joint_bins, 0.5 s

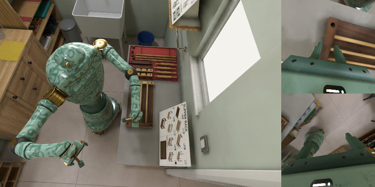R joints 140 76 -108 106 159 -139 84, 403 -424 310, 0 0 -100, 0 -100 0, 110. L joints 96 -7 -102 51 123 -95 -66, 556 -49 79, 0 0 -100, -47 88 0, 40. Torso joints 302. Base. Camera 718 -326 1297, -19 38 -90, 86 51 3

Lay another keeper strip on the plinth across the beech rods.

129 128 128 128 129 127 129 255 147 190 124 221 134 134 153 92 127 128 128 128
